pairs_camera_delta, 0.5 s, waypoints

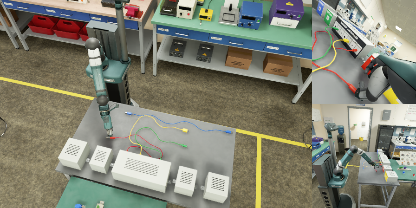R -298 199 1683, 12 75 65, 11 64 -76, 15, tips 17 25 106, 17 68 108, 6 43 75. Base. Camera 2369, 0 -61 -79

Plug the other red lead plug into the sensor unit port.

position x=-20 y=+4 z=+22 rotation rx=+4.2 ry=+9.4 rz=+3.0 grip=-1 thumb thumb_x=+0 thumb_y=+0 thumb_z=+0 index index_x=-1 index_y=+1 index_z=+0 middle middle_x=+0 middle_y=+0 middle_z=+0 | base forward=+0 left=+0 turn_left=-0.1
